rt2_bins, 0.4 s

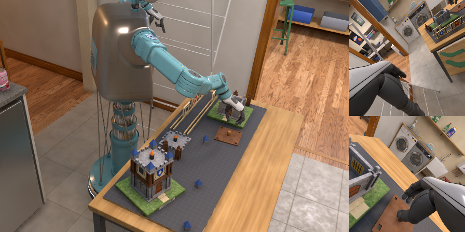R 447 -426 87, 0 0 -100, 76 -65 0, 28, tips 15 25 124, 24 68 125, 6 68 125. L 288 392 234, 0 0 -100, -92 39 0, 64, tips 15 8 124, 15 -100 126, 6 -43 74. Base. Camera -339 -1626 1059, 30 76 -57, 94 -32 7

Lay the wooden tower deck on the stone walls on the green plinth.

0 112 111 113 128 128 132 180 128 128 128 128 128 128 128 128 128 128 128 128 128 128 128 85 128 128 128 128 128 128 128 128 128 128 128 128
